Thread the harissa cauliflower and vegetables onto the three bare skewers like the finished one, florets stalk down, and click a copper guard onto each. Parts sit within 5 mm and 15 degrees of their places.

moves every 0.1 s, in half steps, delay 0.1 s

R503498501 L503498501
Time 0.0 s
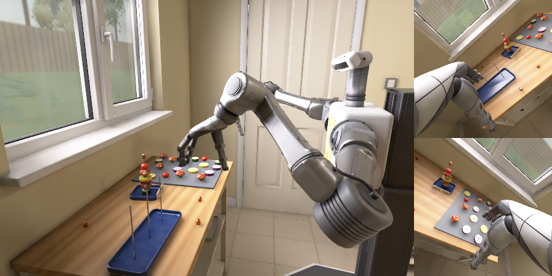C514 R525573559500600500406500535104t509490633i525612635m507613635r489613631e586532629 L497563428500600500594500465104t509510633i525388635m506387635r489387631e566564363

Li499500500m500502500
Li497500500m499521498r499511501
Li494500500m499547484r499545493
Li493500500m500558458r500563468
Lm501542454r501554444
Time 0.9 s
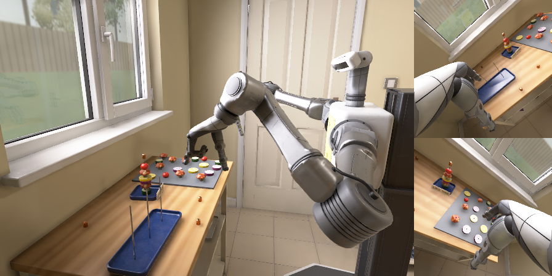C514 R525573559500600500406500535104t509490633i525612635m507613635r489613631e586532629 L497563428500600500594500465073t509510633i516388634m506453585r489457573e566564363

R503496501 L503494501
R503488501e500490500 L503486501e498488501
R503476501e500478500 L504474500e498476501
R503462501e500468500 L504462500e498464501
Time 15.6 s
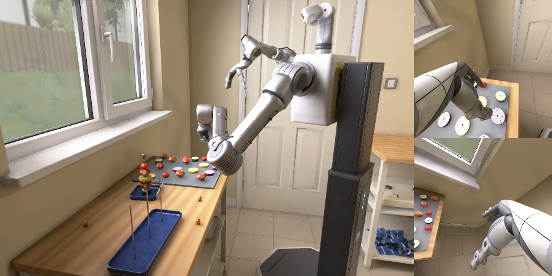C514 R541525643500600500428500569104t509490633i525612635m507613635r489613631e624484683 L506598592533593512540498408039t512487634i516411635m506453580r489457571e516578480

L536570550506510493500
L524552535505506496500
L516530521503504497500
L509514509
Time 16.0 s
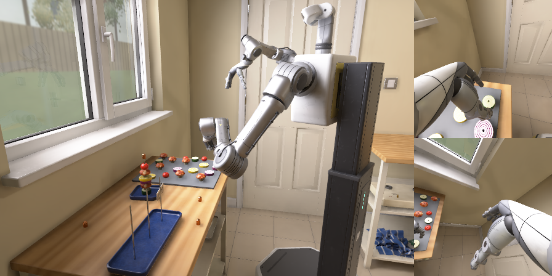C514 R541525643500600500427500569104t509490633i525612635m507613635r489613631e624484683 L514613602539591513534499406039t512487634i516411635m506453580r489457571e522585487

hold
hold
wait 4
L502496499
hold
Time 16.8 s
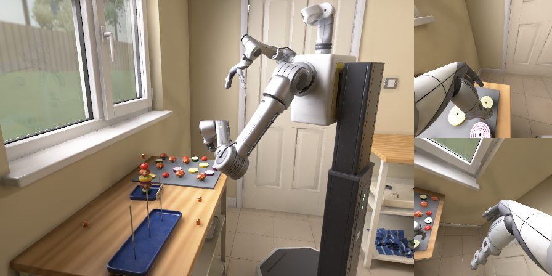C514 R541525643500600500428500569104t509490633i525612635m507613635r489613631e624484683 L514614603540591513533499406039t512487634i516411635m506453580r489457571e523585488

hold
hold
L502514499t500499500i500503500
L502532499t501497500i500505500
L502544499i500505500
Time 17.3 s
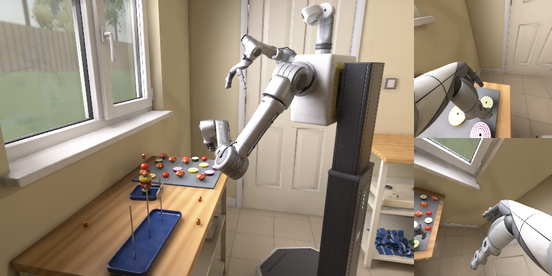C514 R541525643500600500427500569104t509490633i525612635m507613635r489613631e624484683 L514615603540591513533500406039t512487634i516412635m506453580r489457571e523585488

L502542499i500505500e520516504
L502534499t500498500i500505500e518514505
L502524499i500505500e511508504
L502512499t501497500i500505500
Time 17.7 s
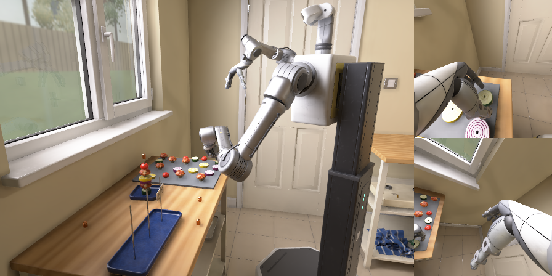C514 R541525643500600500427500569104t509490633i525612635m507613635r489613631e624484683 L514624603540591513533499406032t513484634i516418636m506453580r489457571e526588488

L502504499t501497500i500505500m500500501
Lt501496500i500505500
Lt501496500i500505500
Lt501496500i500505500
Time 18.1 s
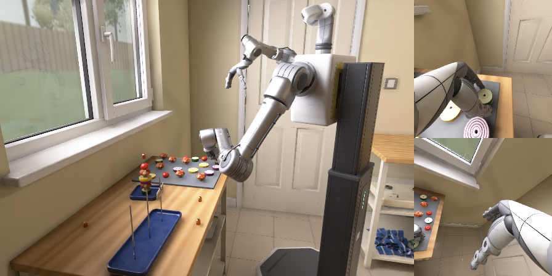C514 R541525643500600500427500569104t509490633i525612635m507613635r489613631e624484683 L514626603540591513533499406026t513481634i517424636m506453580r489457571e527588488

Lt500498500i500503499
Lt500494499i500507498m500500498r500500498
L502496499t501489498i501510497m500500496r500500497
L502486499t501488498i501510498r500500497
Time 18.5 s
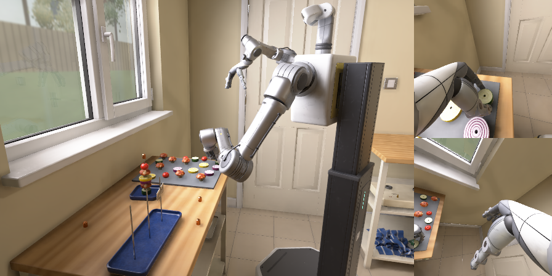C514 R541525643500600500427500569104t509490633i525612635m507613635r489613631e624484683 L514625603540591513533499406024t514480634i517426635m506453580r489457571e527588488

L501470497t501488498i501511498m500500497r500500497
L497448488501496502500t500488498m500500497r500500497
L492432473501490502500t500488498i501511497m500500497r500500497
L479432444500480500500t500488498m500500497r500499497
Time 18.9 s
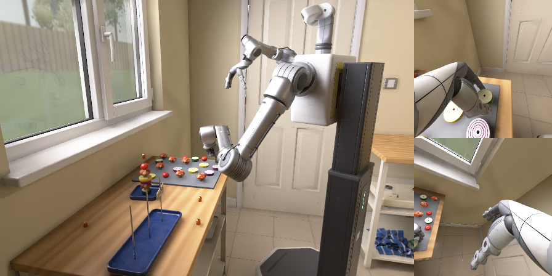C514 R541525643500600500427500569104t509490633i525612635m507613635r489613631e624484683 L514620603539591514534500406022t514478634i516427635m507453575r489457567e526587487

L468440418499472498500t500488498m500500497r500499497
L462452401500468500500t500488498m500500497r500499497
L460460397500470500500t500488498m500500497r500499497
L460464395500468500500t500488498m500500497
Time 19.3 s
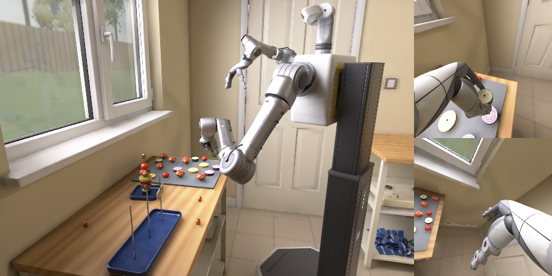C514 R541525643500600500427500569104t509490633i525612635m507613635r489613631e624484683 L508608588536591521550500413022t514478634i516427635m507453571r489456563e528584474

L458464396500466500500t500488498m500499498r500499498
L460468395500466500500t500488498m500499498r500498499e543480426
L460466395500466500500t500488498m500499499e543478430
L460466395499466498500t500488498e543474435
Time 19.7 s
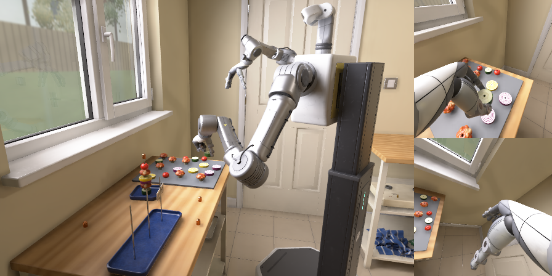C514 R541525643500600500427500569104t509490633i525612635m507613635r489613631e624484683 L499601568530591529568501427022t514478634i516428635m507452568r489454560e535580456

L460464395497466499500t500488498e543472439
L460466397498466501500t500488498e543472444
L462468396498466501500t500488498e544474447
L464470396500466500500t500488498e547476453
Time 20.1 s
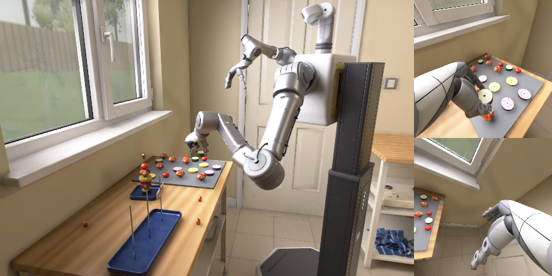C514 R541525643500600500427500569104t509490633i525612635m507613635r489613631e624484683 L490594547523591536584500446023t514478634i516428635m507452568r489453560e545574443

L465470393500466500500t500488498e549478458
L465472393500466500500t500488498
L466474390498466501500t499488498
L468476389498464501500t499488498
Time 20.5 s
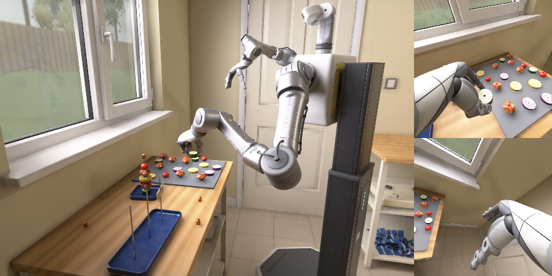C514 R541525643500600500427500569104t509490633i525612635m507613635r489613631e624484683 L482588526514590540594500467023t514478634i516428635m507452568r489453560e555569433

L471478390498464501500t499488498
L472480390500464500500t499488498i502510498
L474482389500464500500t499488498
L475484386498464501500t499488498
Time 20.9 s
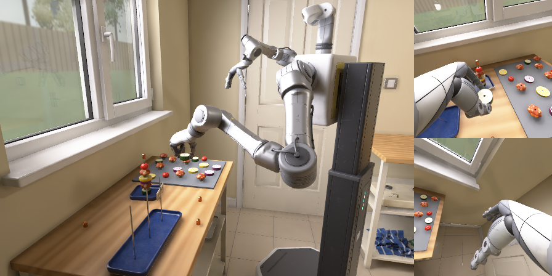C514 R541525643500600500427500569104t509490633i525612635m507613635r489613631e624484683 L474583504504590542600500491023t514478634i516428635m507452568r489453560e565565428

L477486385498464501500t499488498
L480490386498464501500t499488498
L480492386500466500500t499488498
L482492386500466500500t499489498
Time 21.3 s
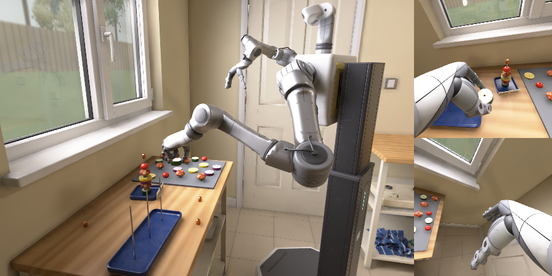C514 R541525643500600500427500569104t509490633i525612635m507613635r489613631e624484683 L468580481493590542599500515022t514478634i517427635m507452568r489453560e573563425

L483492385498464501500t499489498
L486496386498464501500t499489498
L488498385498464501500t499489498
L488500385498464501500t499489498
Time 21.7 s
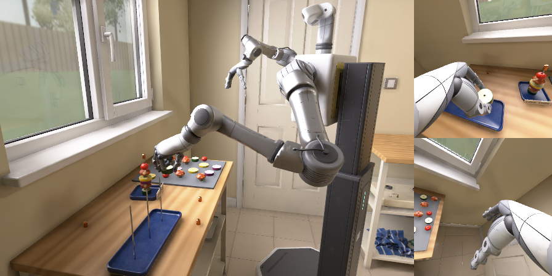C514 R541525643500600500427500569104t509490633i525612635m507613635r489613631e624484683 L464579458484590539592500538022t514478634i517427635m507452568r489453560e577563424

L490500384500464500500t499489498
L490502384500466500500t499489498
L490502386498466501500t499489498
L490500395498468501500t499489498
